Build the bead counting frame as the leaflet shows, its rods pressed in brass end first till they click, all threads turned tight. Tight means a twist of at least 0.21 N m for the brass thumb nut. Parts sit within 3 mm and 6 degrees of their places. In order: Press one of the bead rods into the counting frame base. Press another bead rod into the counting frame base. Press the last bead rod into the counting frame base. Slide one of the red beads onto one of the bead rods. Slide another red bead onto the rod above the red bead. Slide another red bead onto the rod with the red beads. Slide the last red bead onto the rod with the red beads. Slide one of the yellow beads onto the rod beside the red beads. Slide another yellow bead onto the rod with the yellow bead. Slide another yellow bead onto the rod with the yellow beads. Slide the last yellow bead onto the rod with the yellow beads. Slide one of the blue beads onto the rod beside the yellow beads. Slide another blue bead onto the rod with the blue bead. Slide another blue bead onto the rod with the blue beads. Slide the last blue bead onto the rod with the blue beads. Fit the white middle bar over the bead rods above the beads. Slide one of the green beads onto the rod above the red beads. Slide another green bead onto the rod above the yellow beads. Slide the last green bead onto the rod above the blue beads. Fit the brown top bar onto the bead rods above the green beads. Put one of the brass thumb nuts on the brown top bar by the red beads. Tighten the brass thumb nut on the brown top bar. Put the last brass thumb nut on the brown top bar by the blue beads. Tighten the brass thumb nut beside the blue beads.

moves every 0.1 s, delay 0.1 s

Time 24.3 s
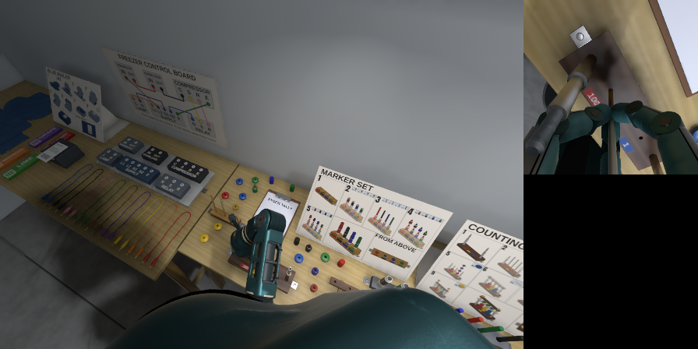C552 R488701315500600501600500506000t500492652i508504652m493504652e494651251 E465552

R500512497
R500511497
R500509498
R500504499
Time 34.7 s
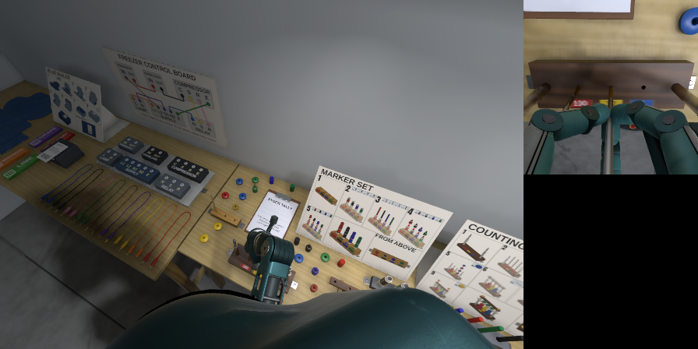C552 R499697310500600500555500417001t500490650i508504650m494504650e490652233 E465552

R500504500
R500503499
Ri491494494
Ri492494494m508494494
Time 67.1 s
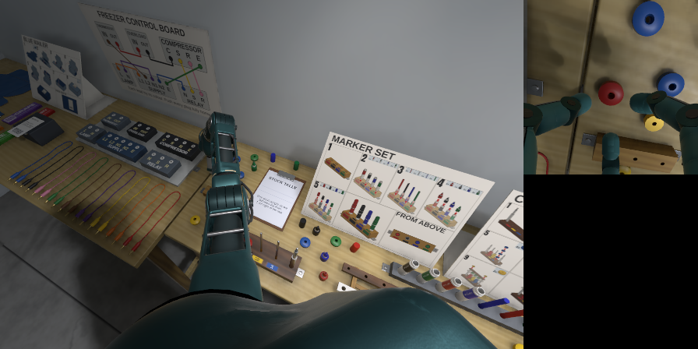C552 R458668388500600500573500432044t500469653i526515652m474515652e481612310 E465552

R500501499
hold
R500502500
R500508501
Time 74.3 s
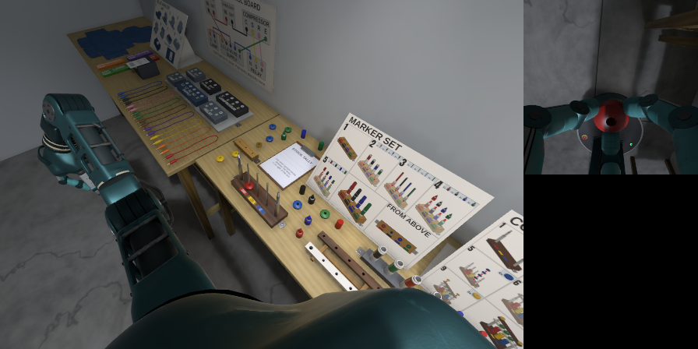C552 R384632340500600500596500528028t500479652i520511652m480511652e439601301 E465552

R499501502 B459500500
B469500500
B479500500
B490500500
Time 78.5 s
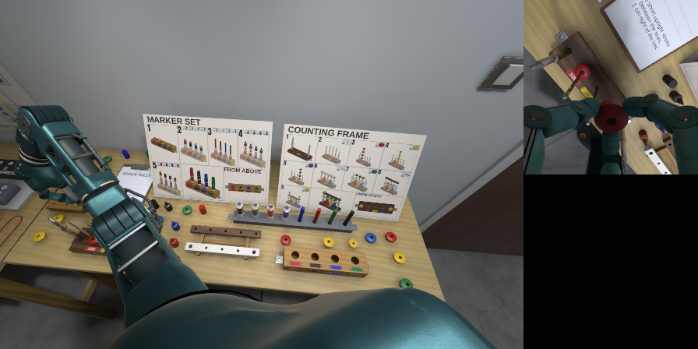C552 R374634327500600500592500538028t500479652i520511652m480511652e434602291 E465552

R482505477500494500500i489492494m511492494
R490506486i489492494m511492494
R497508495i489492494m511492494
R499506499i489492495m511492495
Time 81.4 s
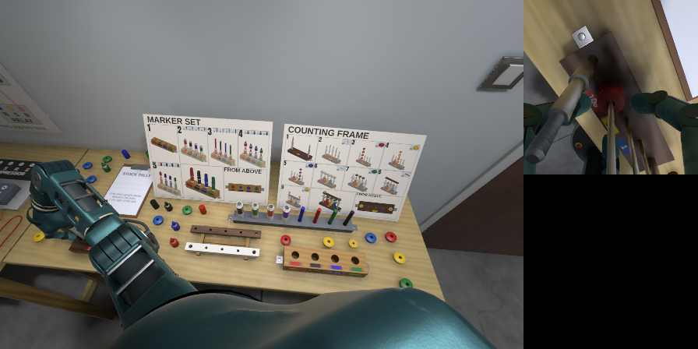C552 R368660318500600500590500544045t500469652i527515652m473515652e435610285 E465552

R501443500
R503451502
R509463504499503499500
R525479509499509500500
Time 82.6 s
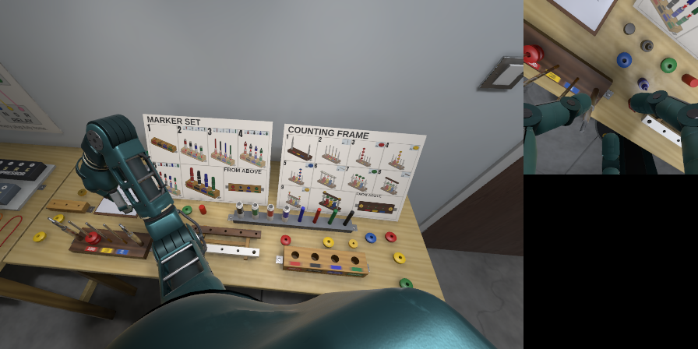C552 R415636330495600501599505491045t500469652i527515652m473515652e462629289 E465552

R563523498500521500500
R563522496500521500500
R563520494500520500500
R564518493499520499500
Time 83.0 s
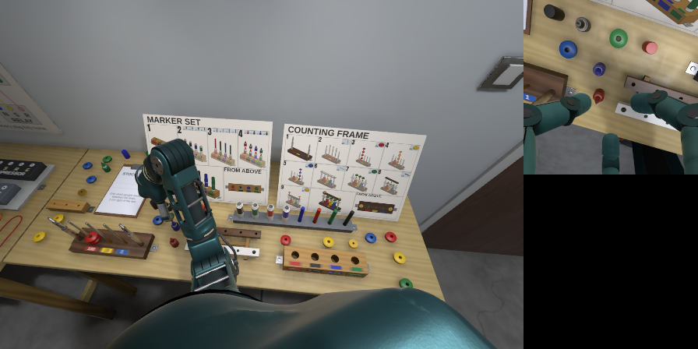C552 R442645329493600503592507461045t500469652i527515652m473515652e478641279 E465552

R565517493499520499500
R565516491499520498500
R564515490499520498500
R564513488499520498500
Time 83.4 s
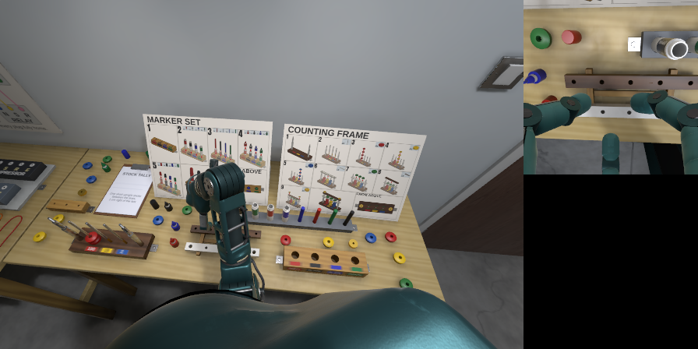C552 R470652325495600504576506436045t500469652i527515652m473515652e491647269 E465552

R564512487499519498500
R565511489498519498500
R565509492498519497500
R561509497498518497500
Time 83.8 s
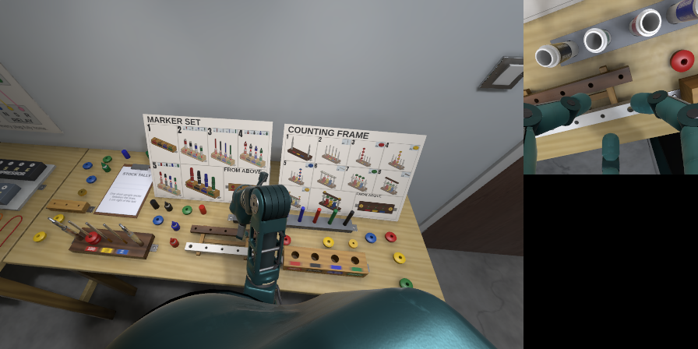C552 R494656321497600503558505418045t500469652i527515652m473515652e497649262 E465552

R554510501497516498500
R538516502498511498500
R522522502499506498500
R509522500
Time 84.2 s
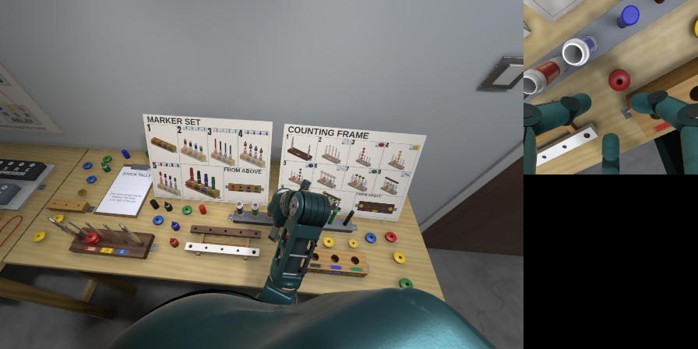C552 R517662320499600500537500407045t500469652i527515652m473515652e502649259 E465552

R502516500
R500508500
hold
hold
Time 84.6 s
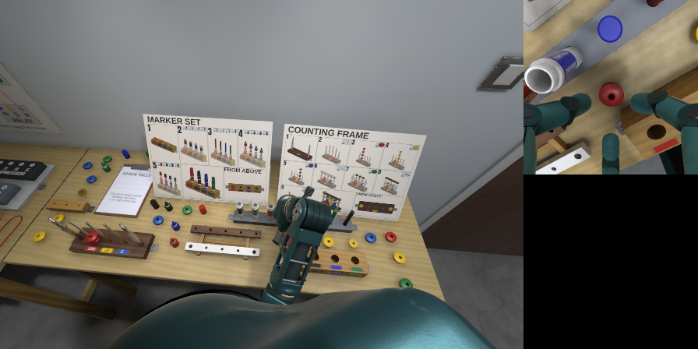C552 R519668320500600500536500407045t500469652i527515652m473515652e501650257 E465552

R499508499
R499516499
R499523499
R500526500501499499500
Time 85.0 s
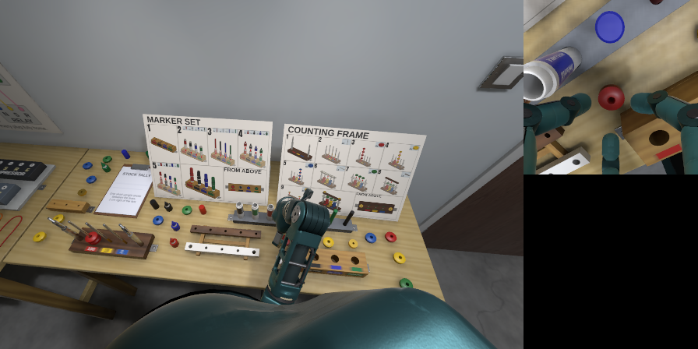C552 R518671320500600500536500407045t500469652i527515652m473515652e500650255 E465552

R500522500
R500514500t500503500i499499500m502499500
R500507499t500508500i494496500m507496500
R500502500500501500500t500512500i491495500m510494500
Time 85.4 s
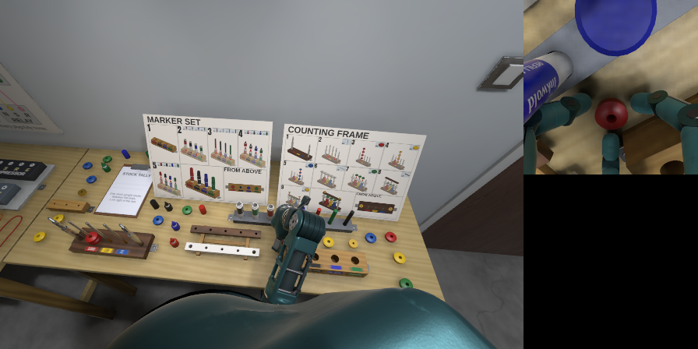C552 R518680320501600500537500407044t500470652i527515652m474515652e498651250 E465552

Rt500505500i491495500
R500500501500500500500t500505500i496498500m504498500
R500501500t500503498i497498498m503498498
Rt500507497i493496496m508495496
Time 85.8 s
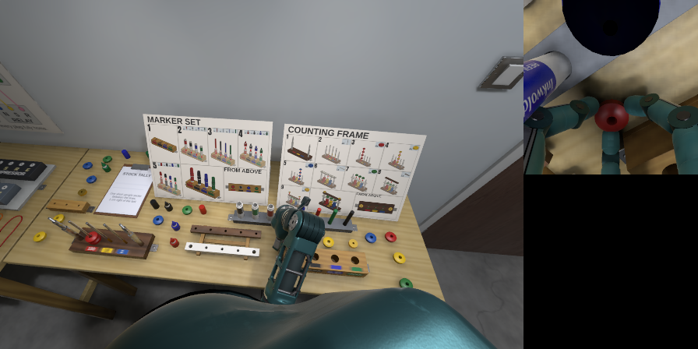C552 R518681320501600500536500407030t500478653i521512653m480512653e498651250 E465552

R500499500t500510496i488493494m513493494
R500492500t500510496
R500482500t500509496
R500466500
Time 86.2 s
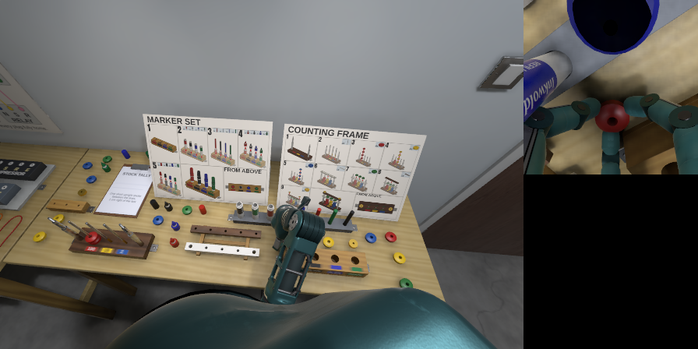C552 R518679320501600500536500407028t500480652i520512652m480511652e498651250 E465552

R499455500
R495457500500499500500
R486466501500496501500
R467478503501491501500
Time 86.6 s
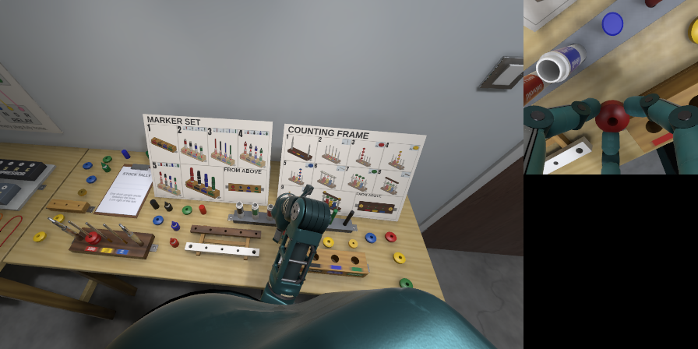C552 R518663320501600501537501407028t500480652i520512652m480511652e501649258 E465552

R449487505502486501500
R438492506502482502500
R435493508502480502500
R434491511501480502500
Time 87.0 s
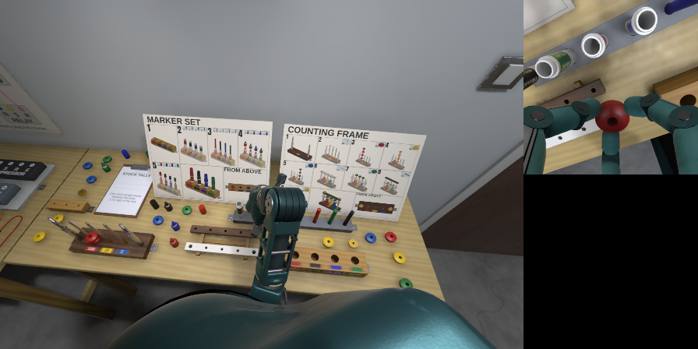C552 R498656322499600504554503416028t500480652i520512652m480511652e498649263 E465552

R434489512500480502500
R434488511500479501500
R433488510501479501500
R433487508501479502500
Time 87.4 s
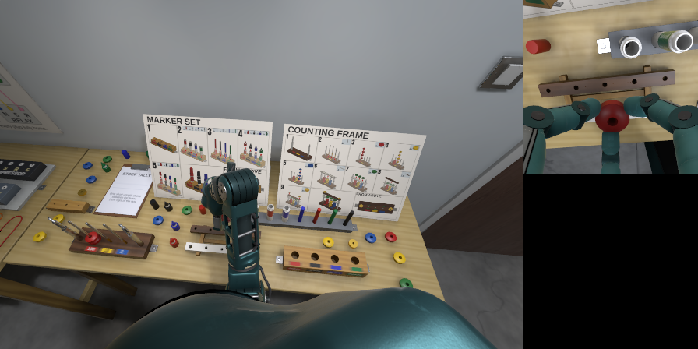C552 R470652326497600504577504436028t500480652i520512652m480511652e488646271 E465552

R434485507500479502500
R434483506500479501500
R434481506500479500500
R435480504500479500500
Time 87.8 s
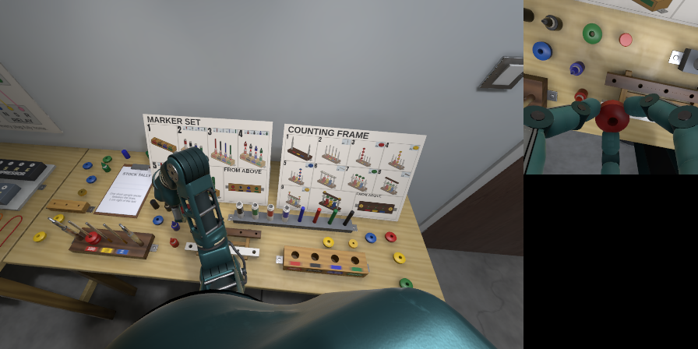C552 R437644329496600502594505467028t500480652i520512652m480511652e471636284 E465552

R435478502499479499500
R435479499499478499500
R435480496500478499500
R434485491500478500500
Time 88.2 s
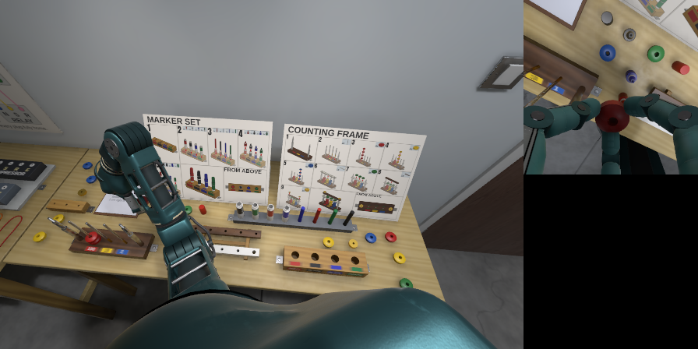C552 R413636330498600500600502494028t500480652i520512652m480511652e458626290 E465552

R434490487500478500500
R435494484500479500500
R438497483501480500500
R449504484501483501500
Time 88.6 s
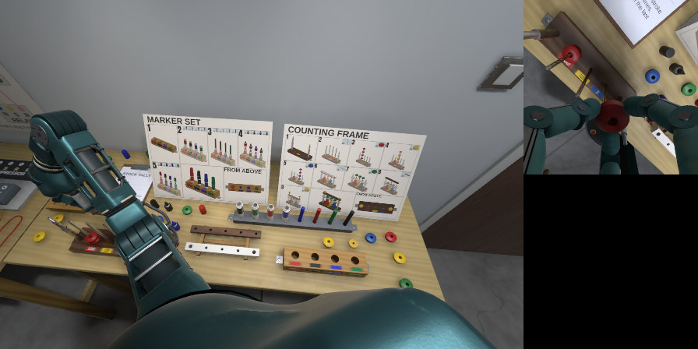C552 R385632324500600499597500526028t500480652i520512652m480511652e440611291 E465552

R462511487501487501500
R479514493500492501500
R493513498
R500508501
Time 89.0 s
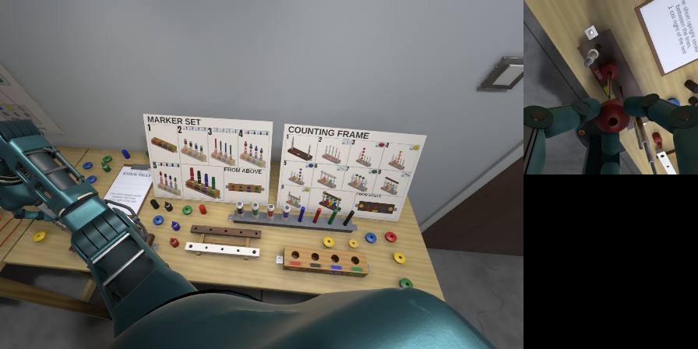C552 R368635318501600500589499545028t500480652i520512652m480511652e431602288 E465552

hold
R500500501i488494494m512494494
hold
R500501500i488494494m513494494
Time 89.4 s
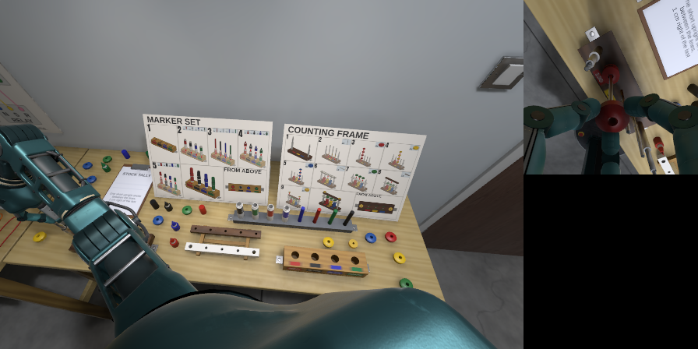C552 R368637318500600499589500545028t500480652i520512652m480511652e431603288 E465552

R499507500t500508497i488494495m512494495
R499513499i488494495m512494495
R499520499i488494495m512494495
R499525500i488494495m513494495
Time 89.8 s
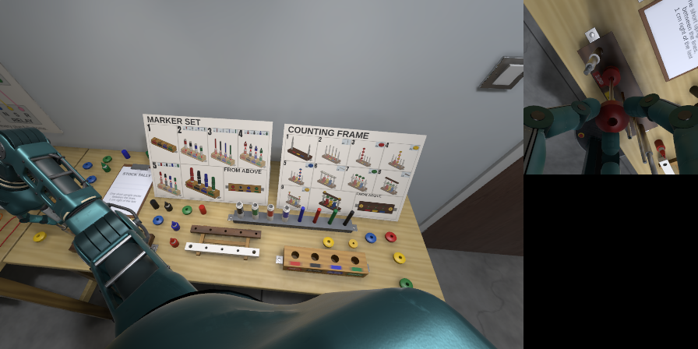C552 R367640318500600499589500545028t500480652i520512652m480511652e432604287 E465552

R500533500i488494495m513494495
R500540500t500506497i491496496m510496496
R500541500t500502499i497499499m503499499
R500537500t500499500i501500500m499500500
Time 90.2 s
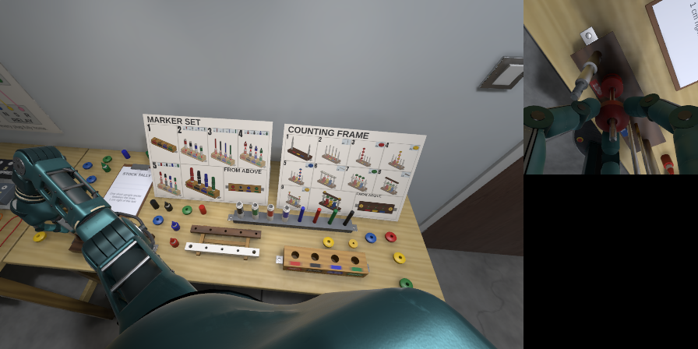C552 R367657318500600499589500545028t500479652i520512652m480511652e434609285 E465552

R500526500t500499500m499501500
R501515500t500498500i501501500m499501500
R500506500t500498500i502501500m498501500
R500502500t500493500i505503500m495503500
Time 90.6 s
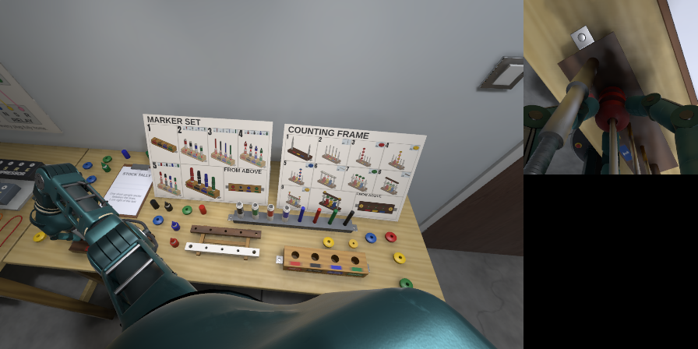C552 R367666318500600499589500545032t500478652i522513652m478512653e434610285 E465552

Rt500493500i505503500
Ri503502500
hold
Rt500499500
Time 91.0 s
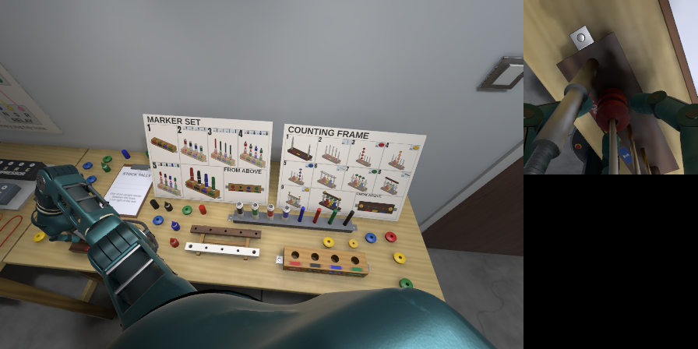C552 R367667318500600499589500545044t500470652i527515652m474515653e434610285 E465552

R500498500
R500491500
R500481500
R500463500
R500448500
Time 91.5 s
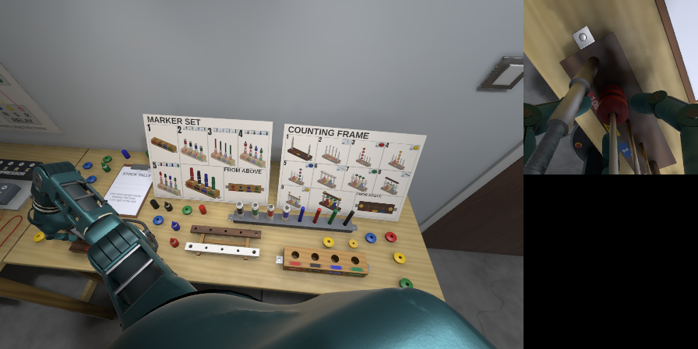C552 R367662318500600500589500545045t500470652i527515652m474515653e434610285 E465552

R500440500
R502440501500501500500
R509452504500503500500
R520467509499505500500
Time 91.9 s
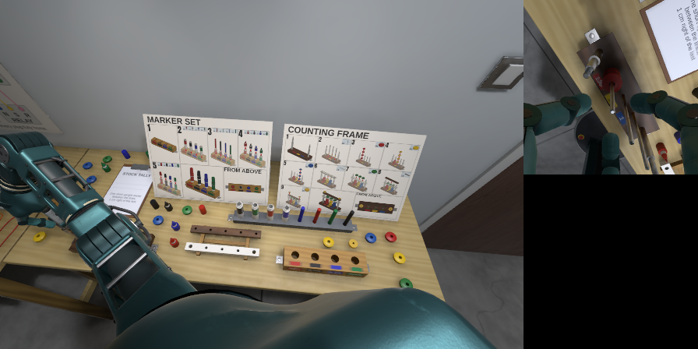C552 R367638318499600500590501544045t500469652i527515652m473515653e432604287 E465552

R537486517499509501500
R553501523499513501500
R562510523499515502500
R565512522499516502500
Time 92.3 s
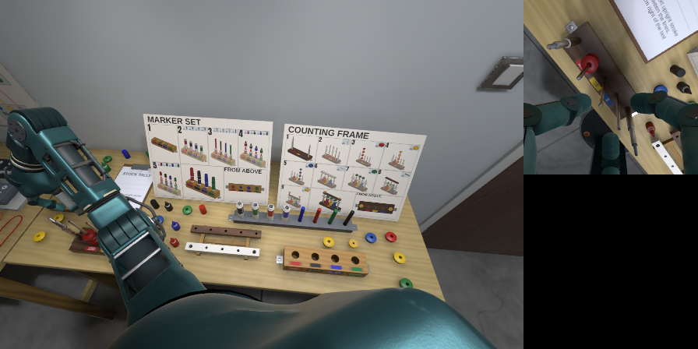C552 R382630325497600500595502532045t500469652i527515652m473515653e440609292 E465552

R566514520500516502500
R565514519500516502500
R566513518500516502500
R566512518501515502500
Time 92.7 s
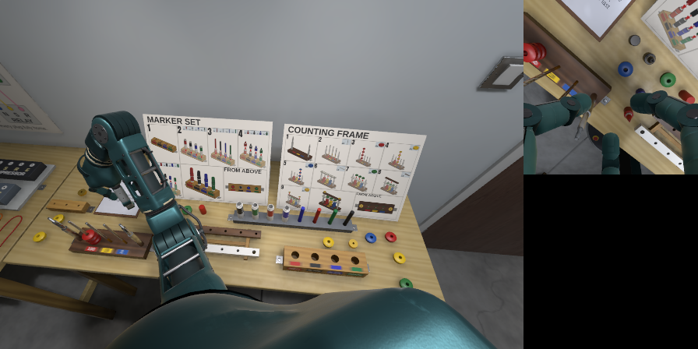C552 R410635334493600501599507509045t500469652i527515652m473515653e458623293 E465552

R566513516501515502500
R567513514500516502500
R567511512500515502500
R567510511501515501500
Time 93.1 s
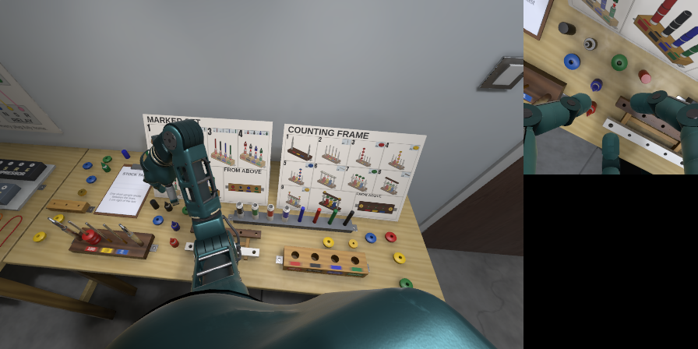C552 R443641341489599504598512483045t500469652i527515652m473515653e480634291 E465552

R567510510501515501500
R568509508501515501500
R568507507500514500500
R568506506500514500500
